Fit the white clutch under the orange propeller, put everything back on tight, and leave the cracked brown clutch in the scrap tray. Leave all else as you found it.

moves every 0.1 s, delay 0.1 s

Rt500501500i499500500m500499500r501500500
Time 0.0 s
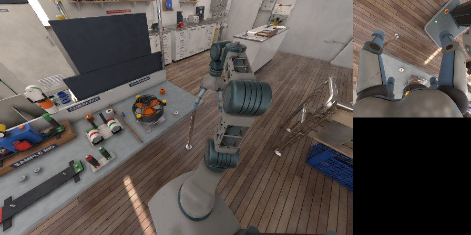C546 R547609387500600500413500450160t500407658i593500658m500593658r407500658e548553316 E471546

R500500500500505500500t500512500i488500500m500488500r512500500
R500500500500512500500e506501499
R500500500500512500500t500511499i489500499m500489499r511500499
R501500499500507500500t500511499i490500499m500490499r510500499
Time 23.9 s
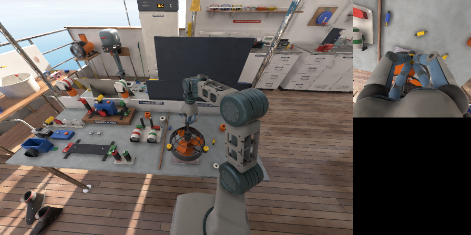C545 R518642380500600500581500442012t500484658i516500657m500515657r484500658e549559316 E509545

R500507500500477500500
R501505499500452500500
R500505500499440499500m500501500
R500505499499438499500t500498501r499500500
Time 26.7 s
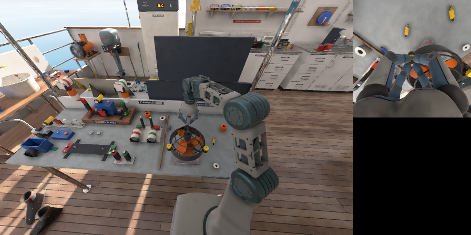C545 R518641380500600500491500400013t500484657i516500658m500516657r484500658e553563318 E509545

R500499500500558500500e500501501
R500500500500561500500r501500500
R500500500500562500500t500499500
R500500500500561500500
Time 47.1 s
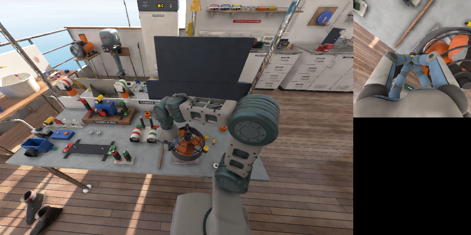C545 R489643337500600501600500491012t500484658i513500655m500516657r484500657e546554299 E509545

R500511499499440499500i504500504
R500511499499438499500
R500511499499438499500i506500504
R500511499498438499500t500499499i507500504m500501501
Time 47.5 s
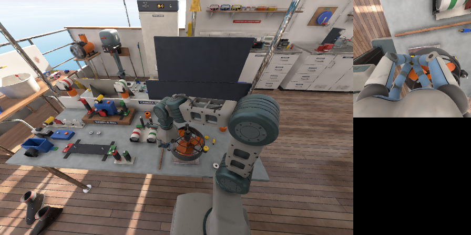C545 R489643338499600502578499563012t500484658i512500655m500515657r483500657e546554299 E509545

R501510499498438499500i508500505r502500500
R501508499499438499500i509500506m500501502
R500507500499438499500i507500504m500501501
R500506500499438498500t500503499i501500500m500496498r506500497
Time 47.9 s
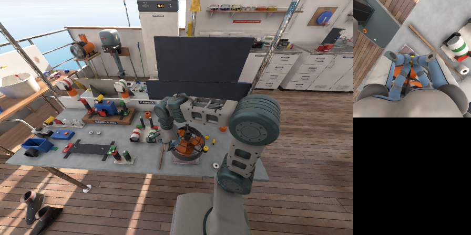C545 R489642337499600501500499600013t500483657i512500655m500515657r483500658e547554300 E509545

R500506500500438499500t500501500i505500502m500501500r501500499
R500506500500438499500t500500501i506500503r501500500
R500505500500438499500i507500504m500502501r500500501
R500505501500438499500
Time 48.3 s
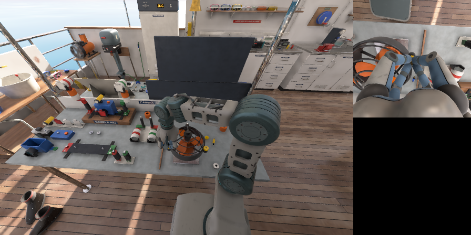C545 R490642337499600500422499563011t500485657i512500655m500515657r484500657e547554300 E509545

R499506500500438500500i508500505m500503502
R499506500500438500500i509500505
R499506500500438499500i510500505m500502501r499500501
R499506500500438499500i511500505
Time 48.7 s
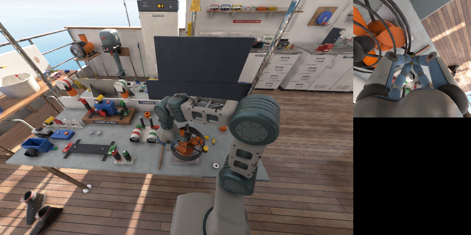C545 R490642337499600500402499478013t500484657i512500655m500516658r485500657e547554300 E509545

R499506500500438500500i511500506m500500499
R500506500500438500500i512500506m500499499
R500506501500439500500t500499500i512500506
R500507501500439500500i512500506
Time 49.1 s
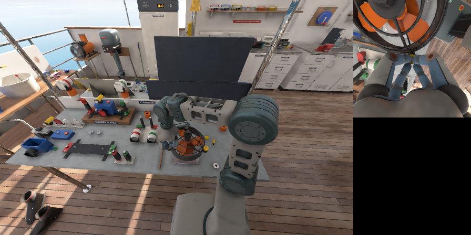C545 R490642337500600500456500410014t500484658i513500656m500517658r484500658e547555300 E509545

R500507501500438501500i512500506
R500507501500442501500t500501500i513500506
R500507501500463501500t500501500
R500507501500485500500i513500506
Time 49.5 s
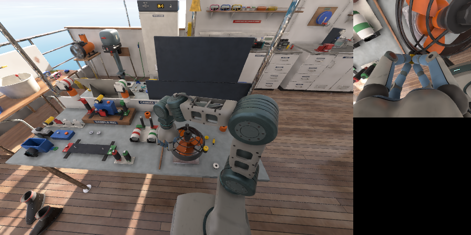C545 R490642337500600500540500408014t500483657i514500657m500516657r484500658e547555301 E509545

Ri514500506
hold
R500507501500500501500
R500503501i515500506
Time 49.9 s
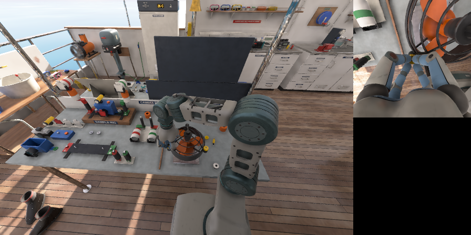C545 R490642337501600500551500414013t500484657i514500657m500516657r484500658e547555300 E509545

R500498500500502501500
R500497501499520501500i515500506
R501497500499543501500i501500500
R500499500500557500500i493500497
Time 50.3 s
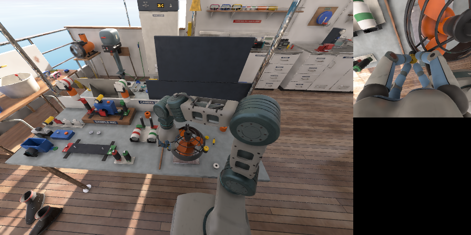C545 R490641337500600500542500409013t500484657i525500662m500516657r484500658e548554300 E509545

R500500500500560500500i491500496
R500500500500561500500i493500497
R501500500500561500500e501502502
R500500500500561500500
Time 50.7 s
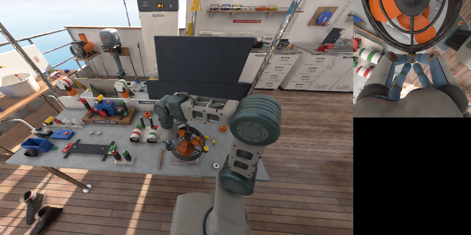C545 R490641337500600500459500409013t500484657i518500658m500516657r484500658e548554299 E509545

R501500500500561500500
R499500500500560500500
R499500500499560500500
R500500499499560501500
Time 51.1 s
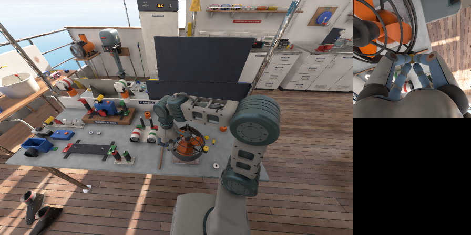C545 R490641337500600501403500475013t500484657i517500658m500516657r484500658e548555300 E509545

R500501499500561500500
R500501500500561500500
R500500501500561500500
R500499500500560500500
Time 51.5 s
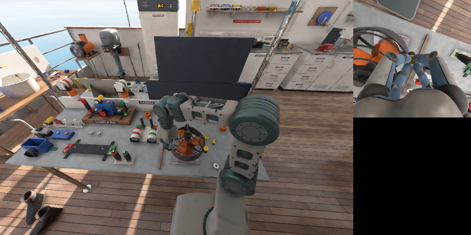C545 R490641337500600500419500559013t500484657i517500658m500516657r484500658e548554300 E509545

R500500500500560500500
R500500500500561500500
R501500501500561500500
R501500500500561500500
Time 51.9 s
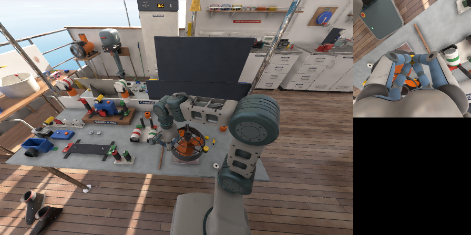C545 R490641337500600500495500600013t500484657i517500658m500516657r484500658e547554299 E509545

R500500500500561500500
R500500500500560501500
R500500500500560500500
R501500499500561500500
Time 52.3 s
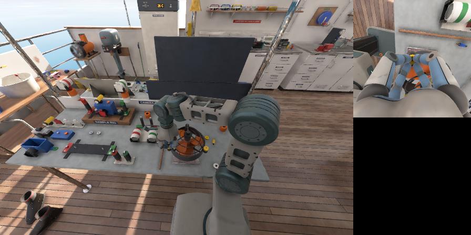C545 R490641337500600500574500567013t500484657i517500658m500516657r484500658e547554299 E509545

R500501499500559500500e501501500
R500504500500541500500
R501509500500516500500
R499508500500483500500
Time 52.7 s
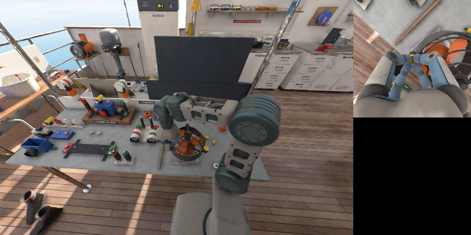C545 R490642337500600500600500495013t500484657i517500658m500516657r484500658e547554299 E509545

R499505500500456500500
R499505500500442500500t500499500r500500499
R499505499500438500500
R499505499500437500500
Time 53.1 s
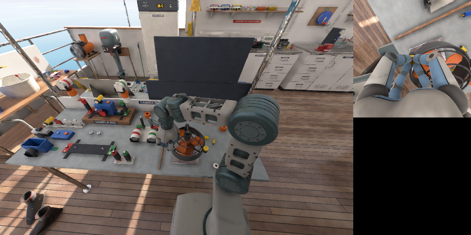C545 R490643337500600500591500542013t500485657i516500657m500516657r484500658e547554299 E509545

R499505500500437500500t500499501i500500501
R498505499500437499500
R498504499500437499500
R499505499499437499500m500499501r501500500
